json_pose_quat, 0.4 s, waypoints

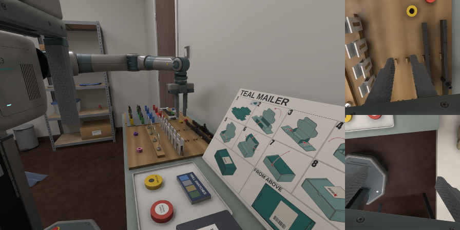R 457 -393 276, 0 0 -100, 0 -100 0, 128. L 700 259 97, -1 0 -100, 97 24 -1, 30. Base. Camera 612 -589 352, 5 96 -29, 100 -6 -3
{"right": {"position": [0.457, -0.393, 0.276], "rotation": [0.000, -1.000, 0.000, 0.001], "gripper": 0.128}, "left": {"position": [0.700, 0.259, 0.097], "rotation": [0.003, -0.616, -0.788, 0.003], "gripper": 0.030}, "base": [0.000, 0.000, 0.000]}

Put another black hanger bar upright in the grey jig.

{"right": {"position": [0.457, -0.394, 0.276], "rotation": [0.001, -1.000, 0.000, 0.001]}, "left": {"position": [0.776, 0.185, 0.086], "rotation": [-0.002, -0.616, -0.787, 0.000]}}
